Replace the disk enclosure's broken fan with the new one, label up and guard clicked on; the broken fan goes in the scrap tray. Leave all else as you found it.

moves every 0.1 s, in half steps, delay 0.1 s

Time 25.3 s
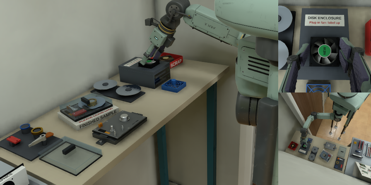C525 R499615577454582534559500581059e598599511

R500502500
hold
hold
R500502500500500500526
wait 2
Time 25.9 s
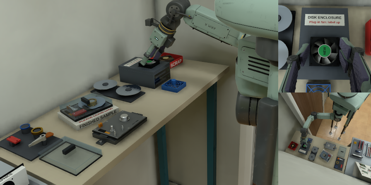C525 R500615577454582534559500581061e598599511

hold
hold
hold
R500488500
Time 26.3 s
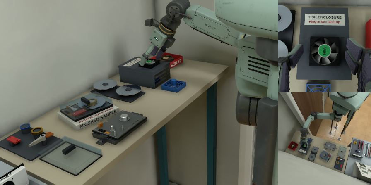C525 R500615577454582534559500581085e598599511

R501468498
R513458488
R531464470499500498500e523488491
R551484452498500499500
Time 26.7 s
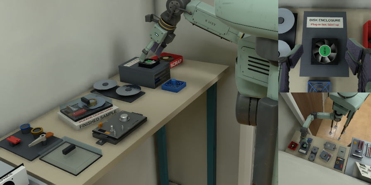C525 R501609575454582534559500581085e600595510

R567512435497500497500
R574536431497500497500
R570552434
R554558449496500499500
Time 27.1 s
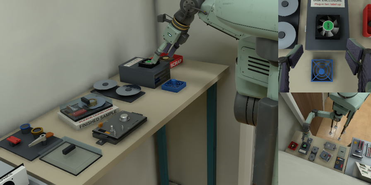C525 R515612562456583533559499581085e615602501

R532552468
R514536483
R505516494
R502506499499500498500
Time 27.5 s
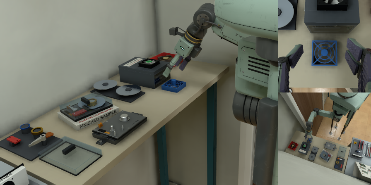C525 R521621556456584532559500581085e620607497

hold
hold
R500514500
R500530500
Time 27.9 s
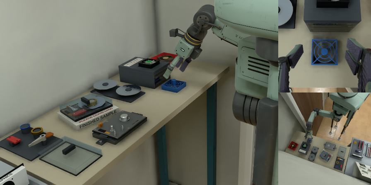C525 R521621556457584532559500581085e620608497

R500542500
R500544500
R500538500
R500526500
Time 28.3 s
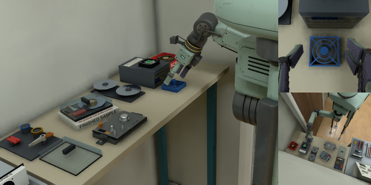C525 R521630556456584532559500581085e621613495

R500514500
hold
hold
hold
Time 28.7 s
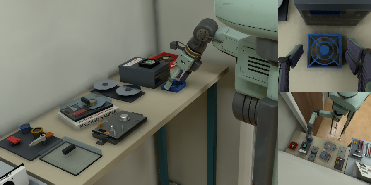C525 R521633556456584532559500581085e621614495

R500498500500500500470
hold
R500500500
hold
hold
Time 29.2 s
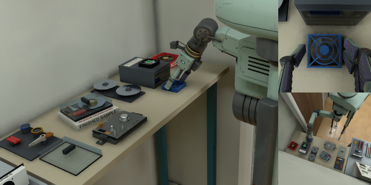C525 R521632556456584532559500581068e621614495

hold
hold
hold
R500490500e495500504
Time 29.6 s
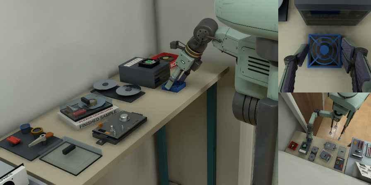C525 R521632556456584532559500581065e621614495

R500472500
R497448503
R491422507
R482408516
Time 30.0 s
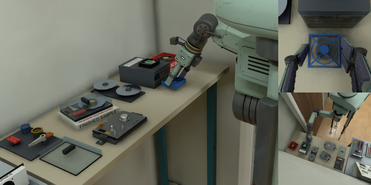C525 R521625556456584532559500581064e619608497

R474410526
R462420536
R449430548
R437450558
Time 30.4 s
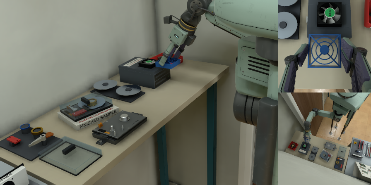C525 R514607562457585531559500581064e609595506

R433478565
R440510559
R456536544
R474546526
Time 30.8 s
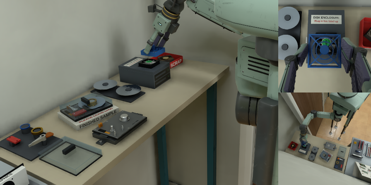C525 R501604574457585531559501581064e596591512

R489540512
R498526501
hold
hold
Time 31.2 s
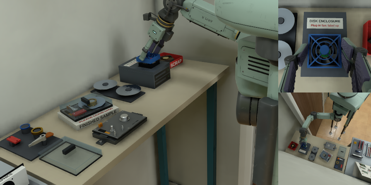C525 R499611577456584532559500581065e596594512

hold
hold
R502502501
R502506501
R501508502
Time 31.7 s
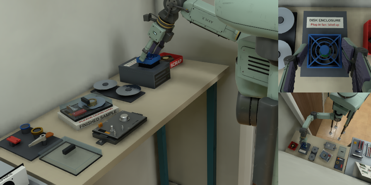C525 R499611577457584532559500581067e596595512

R500510500
R500510500
R500510500
R500510500
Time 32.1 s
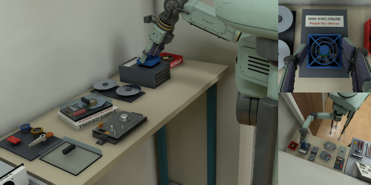C525 R499613577457584532559500581067e596596512

R500510500
R500510500
R500508500
R500500500
